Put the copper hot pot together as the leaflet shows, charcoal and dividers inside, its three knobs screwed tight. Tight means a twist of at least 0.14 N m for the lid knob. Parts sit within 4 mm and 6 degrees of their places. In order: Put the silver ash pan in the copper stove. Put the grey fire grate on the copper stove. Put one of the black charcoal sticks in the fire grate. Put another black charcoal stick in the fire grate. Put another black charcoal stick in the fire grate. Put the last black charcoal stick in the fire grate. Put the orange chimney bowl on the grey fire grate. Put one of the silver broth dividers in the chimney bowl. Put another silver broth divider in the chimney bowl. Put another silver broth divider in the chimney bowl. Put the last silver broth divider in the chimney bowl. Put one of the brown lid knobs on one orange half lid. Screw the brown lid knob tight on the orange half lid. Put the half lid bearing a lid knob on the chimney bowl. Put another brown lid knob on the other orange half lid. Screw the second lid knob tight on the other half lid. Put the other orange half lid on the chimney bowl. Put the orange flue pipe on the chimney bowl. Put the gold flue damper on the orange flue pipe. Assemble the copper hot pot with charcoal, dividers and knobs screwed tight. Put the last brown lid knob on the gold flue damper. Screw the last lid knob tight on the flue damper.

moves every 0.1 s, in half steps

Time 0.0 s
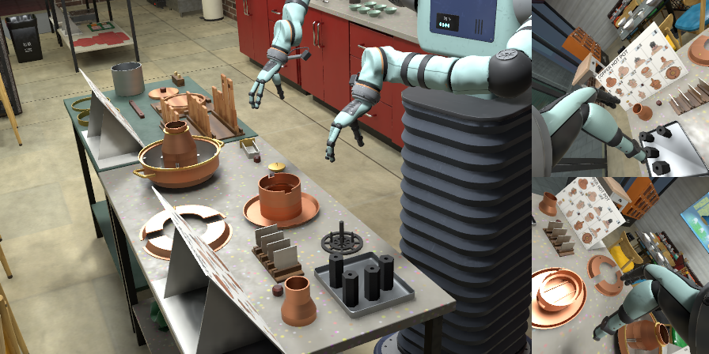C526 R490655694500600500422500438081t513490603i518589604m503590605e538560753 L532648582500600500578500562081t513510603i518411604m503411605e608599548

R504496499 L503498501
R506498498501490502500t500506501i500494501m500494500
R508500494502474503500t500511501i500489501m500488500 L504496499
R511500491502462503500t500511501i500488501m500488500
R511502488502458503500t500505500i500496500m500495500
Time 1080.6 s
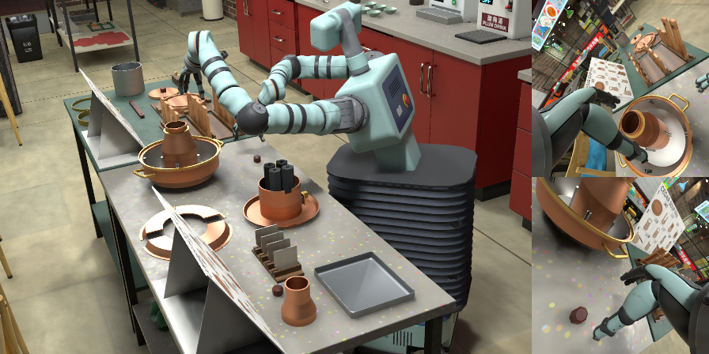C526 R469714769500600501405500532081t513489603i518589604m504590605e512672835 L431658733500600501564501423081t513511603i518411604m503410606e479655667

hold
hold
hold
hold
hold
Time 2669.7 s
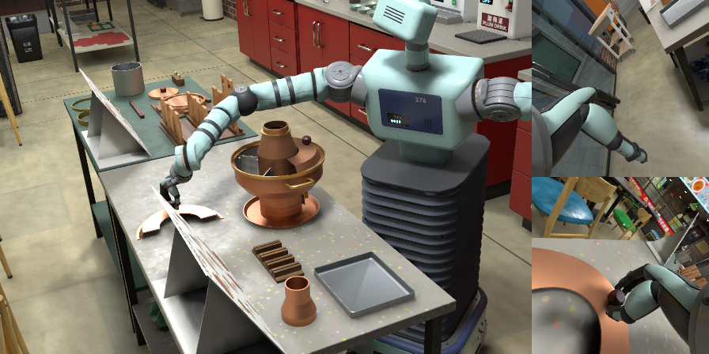C526 R412724675500600501425499566029t511519604i517562605m503559604e471660720 L660708554500600500561500579081t512510603i518411604m504411605e717659632

R502496503499394498500t501498501m500502501
R501496502499392498500t501498501i500501500
R501496502497392499500t501502501i500498501m500499501
R501496502497396499500t500508500i500492500m500492500
R501496502497404499500t500503500i500497500m501499500
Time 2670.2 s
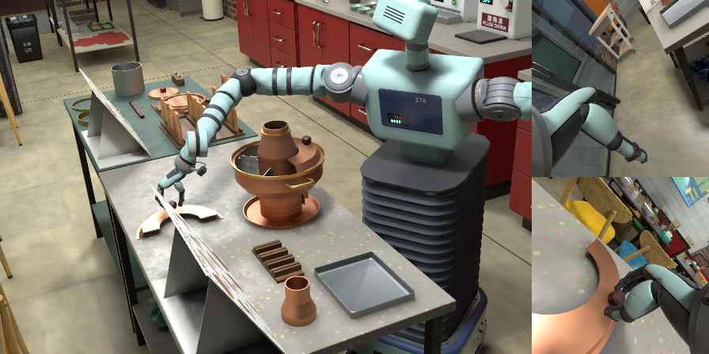C526 R413724675500600501404501471027t513519605i518559606m503559605e472653740 L660708554500600500561500579081t512510603i518411604m504411605e717659631

R499496503497436499500t500501500i500498500m501499500
Rt500501500i500498500m500499500
R499496503498496501500t501509498i500493498m500495499
R501496502t501516496i500489497m500493498
R501498502499512498500t502519494i500487496m500494498
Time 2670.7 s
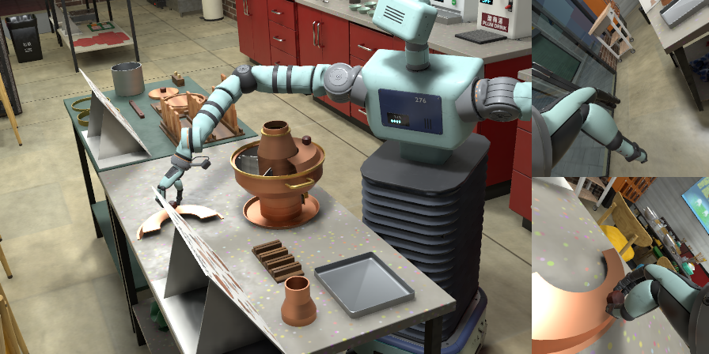C526 R413724675500600501416500446021t513522604i518556605m503556605e473652743 L660708554500600500561500579081t512510603i518411604m504411605e717659631

R501498502499528498500
R501498502500544500500t502518494i499487496m500495498
R501500502501558502500
R502500499501564502500e494510466
R502498499500564500500
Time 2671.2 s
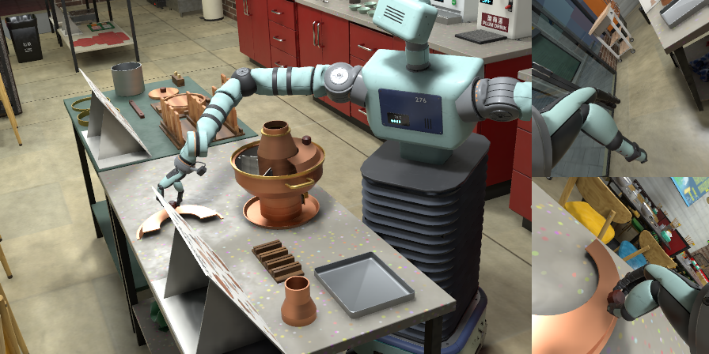C526 R412724675500600500401500487018t511524604i518555605m503555605e472653738 L660708554500600500561500580081t512510603i518411604m504411605e717659631

R501500502500564500500
R501500502500566500500
R501500502502566499500
R503500501502564499500
R503500501502564499500
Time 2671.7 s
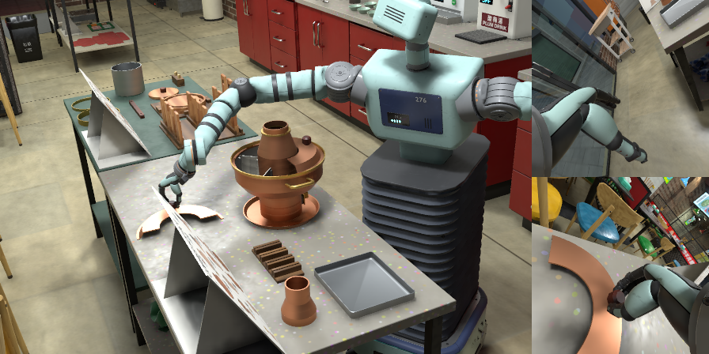C526 R412724675500600499412500548018t511524604i518555605m503555605e471658726 L660708554500600500561500580081t512510603i518411604m504411605e717659631

R501500502502564499500
R503498501500564500500t505517495
R503500501501564502500t504515496i499489497
R503498501502544499500t501506499i499495499m500498500
Rt499500500i500501500m500501500
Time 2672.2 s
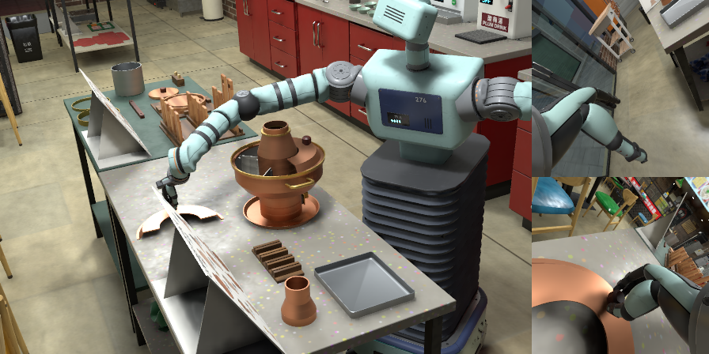C526 R413724675500600500451500587019t512523604i518556605m503555605e472662710 L660708554500600500561500580081t512510603i518411604m504411605e717659631

R501498502500502500500t499499500i500501500m500501500
Rt500498500i500502500m500502500
Rt500498500i500502500m500502500
Rt500496500i500504500m500505500
Rt501495500i500504500
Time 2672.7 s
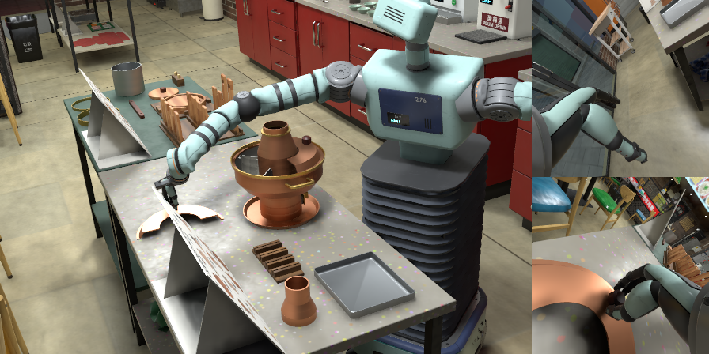C526 R412724675500600500451500587027t511520604i518560605m503559605e472663709 L660708554500600500561500580081t512510603i518411604m504411605e717659632

Rt501496500m500504500
Rt501498500
hold
hold
Rm501500500
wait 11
R502496503500462500500
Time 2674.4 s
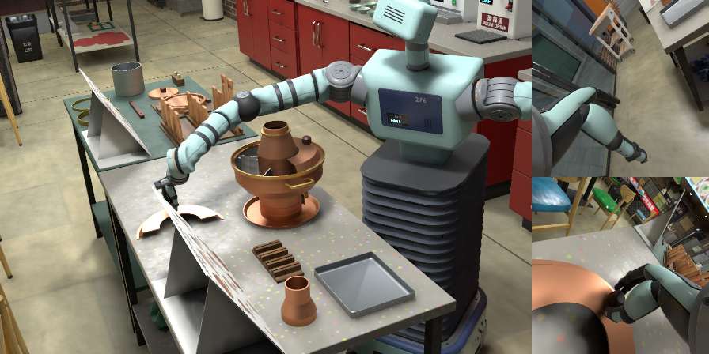C526 R412724675500600500448500585033t512517604i518562605m504562605e472663709 L660708554500600500561500580081t512510603i518411604m504411605e717659632

R502494503500422500500
R503494505500410500500e491472588
R502496503499408498500
R501498502499408498500
R501496502497408499500
